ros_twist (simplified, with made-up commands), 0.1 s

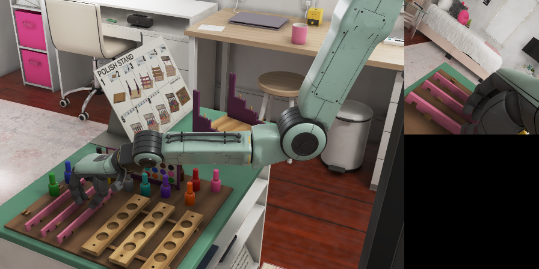R 698 -100 64, 22 -12 -97, 85 -46 25, 14, tips 19 40 148, 30 73 150, 9 73 149, -13 49 80. Base. Camera 480 900 803, -6 -87 -48, -100 6 2

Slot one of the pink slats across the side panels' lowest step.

twist: {linear: {x: 0.003, y: -0.008, z: -0.058}, angular: {x: 0.00, y: 0.00, z: 0.00}}
gripper: {position: 0.014}
thumb: {thumb_x: 0.000, thumb_y: 0.000, thumb_z: 0.000}
index: {index_x: 0.000, index_y: 0.000, index_z: 0.000}
middle: {middle_x: 0.000, middle_y: 0.000, middle_z: 0.000}
ring: {ring_x: 0.000, ring_y: 0.000, ring_z: 0.000}
cmd_vel: {linear: {x: 0.000, y: 0.000}, angular: {z: 0.00}}
